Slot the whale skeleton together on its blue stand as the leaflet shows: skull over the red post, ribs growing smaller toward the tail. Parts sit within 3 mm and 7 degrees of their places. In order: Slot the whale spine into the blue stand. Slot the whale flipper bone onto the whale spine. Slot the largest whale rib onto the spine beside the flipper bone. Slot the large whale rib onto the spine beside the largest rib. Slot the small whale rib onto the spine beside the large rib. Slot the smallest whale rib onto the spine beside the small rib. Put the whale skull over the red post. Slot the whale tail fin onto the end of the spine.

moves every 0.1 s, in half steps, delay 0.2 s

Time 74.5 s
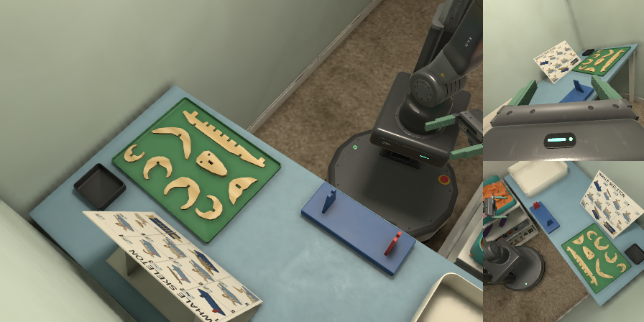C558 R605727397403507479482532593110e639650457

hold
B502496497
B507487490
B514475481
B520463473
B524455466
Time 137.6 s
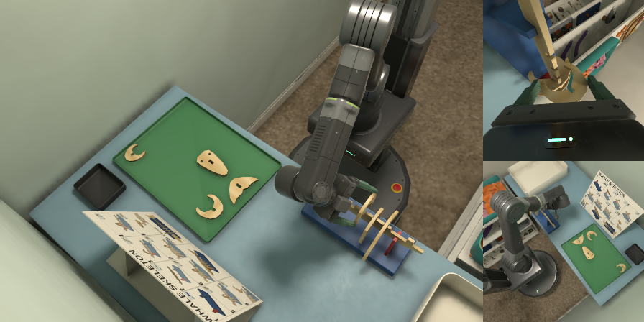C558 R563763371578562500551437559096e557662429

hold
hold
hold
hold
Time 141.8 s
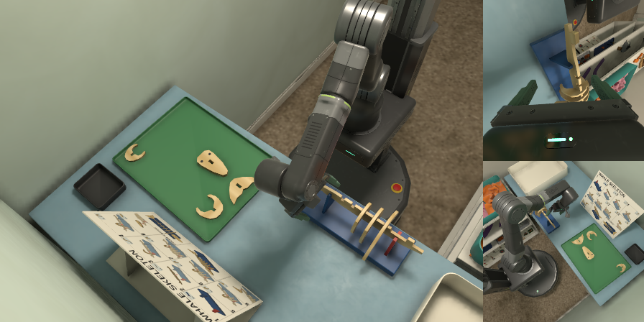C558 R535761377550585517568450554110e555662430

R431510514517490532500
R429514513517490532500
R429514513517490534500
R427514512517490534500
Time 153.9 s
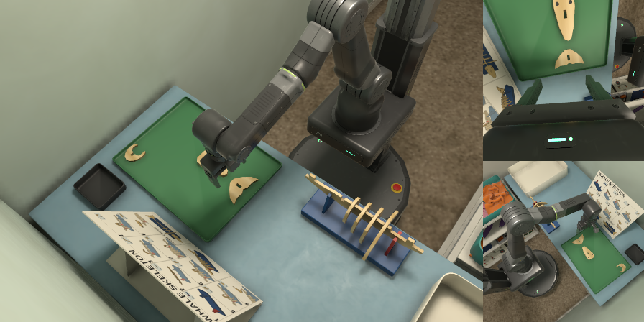C558 R473757399505599510572489569088e543662440

R402520543516498522500
R401520545516498522500
R401520545516498522500
R402520543517498525500
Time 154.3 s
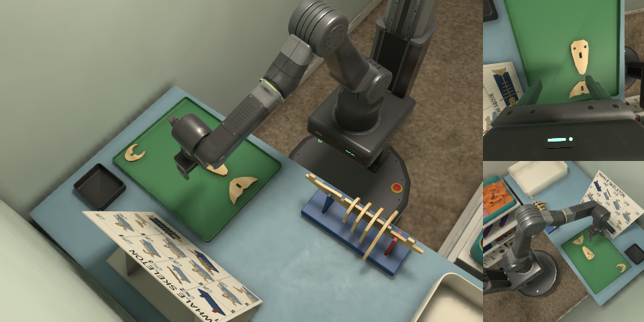C558 R454761407491597522573491568088e533667437

R404520544518498523500
R404520544516498522500
R404520544516498522500
R406522545516498522500
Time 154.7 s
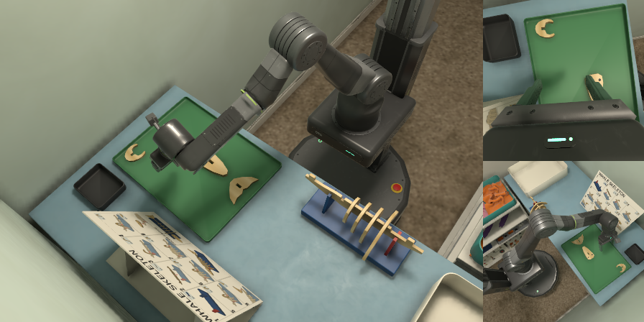C558 R429765419474590535573495568088e522675434

R406524545516496522500
R407526546516496522500
R414530544516496522500
R433534535512498518500
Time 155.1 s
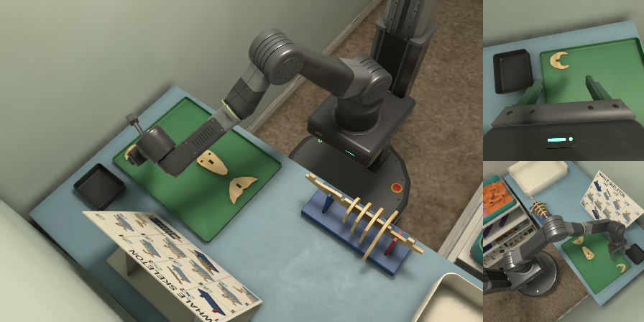C558 R407770429460580545573497568088e510685434

R454536526506498512500
R474534516505498506500
R489530509
R498518503
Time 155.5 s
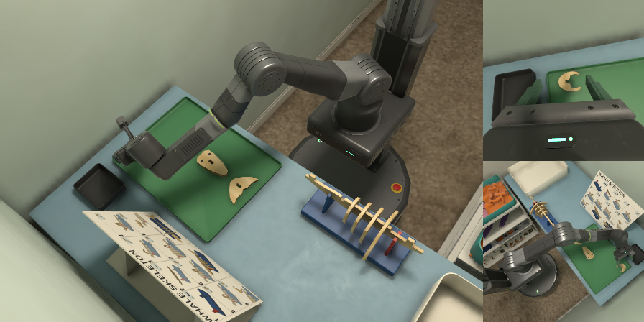C558 R394777436452571551573500569088e500696435

hold
hold
hold
hold
hold
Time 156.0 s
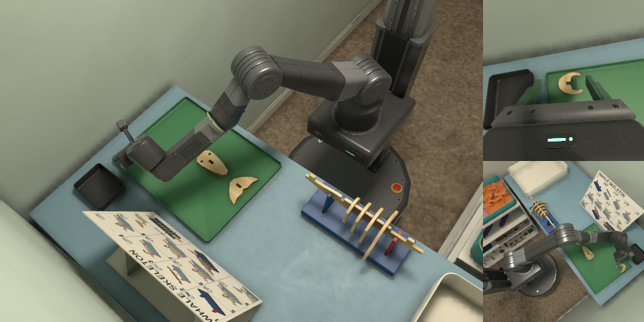C558 R393781437451571551572500569088e498699435

R506498499
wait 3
R503498500500500500460
hold
hold
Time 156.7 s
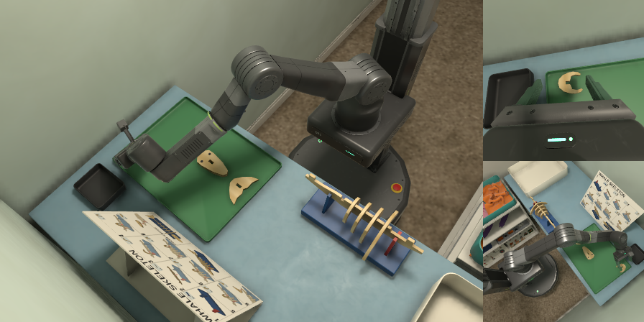C558 R393781437451571551572500569088e498699435

hold
hold
hold
hold
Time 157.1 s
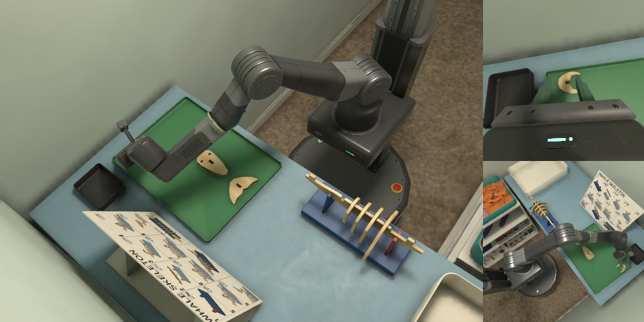C558 R393781437451571551572499569048e498699434

hold
R494514508499500502500
R488534513
R488542516
R491536513
R497530508
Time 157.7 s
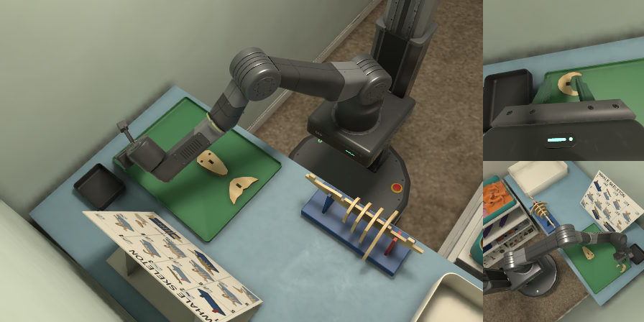C558 R391785438451571551572500569048e496701435

R500522503
R503510500
R503502500
hold
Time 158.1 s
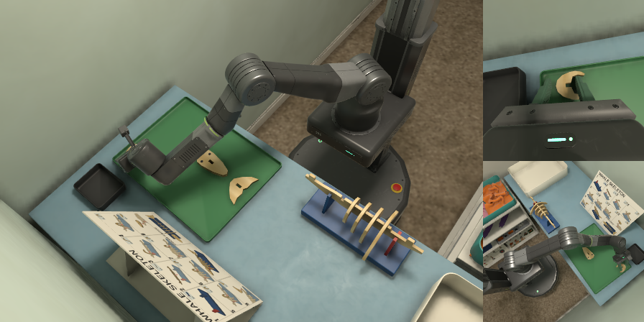C558 R390792440451571551572500569048e494705435

hold
R503498500500500500480
hold
hold
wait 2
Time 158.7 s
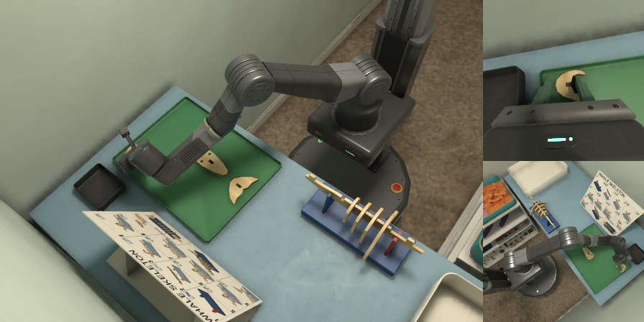C558 R390793440451571551572500569040e493706435

hold
R502498501499500502494
hold
R502488501
R503470500
R504466498500492500500
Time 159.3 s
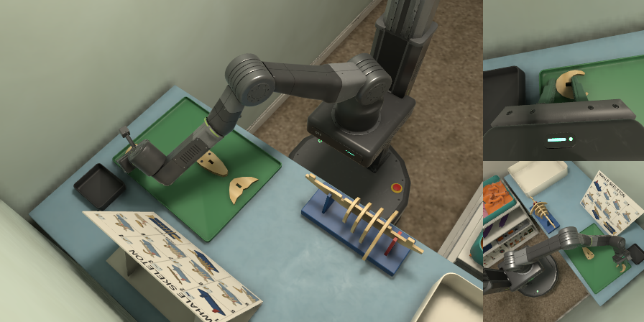C558 R390793440451571551572501569032e494705435

R505478496500480500500
R504488498500472500500
R505494496500468500500
R506496495500466500500
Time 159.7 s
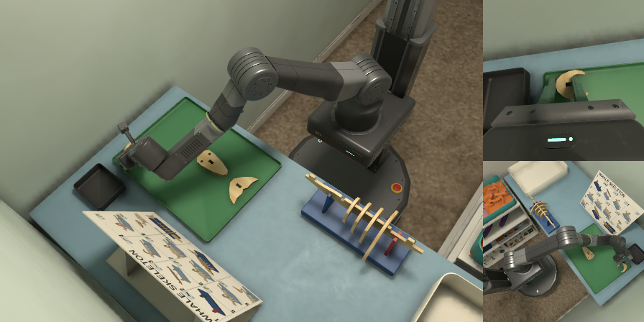C558 R390788440447571547567501574032e496700437

R506498495500464500500
R506498495500464500500
R507498493499464502500
R508498496499466502500
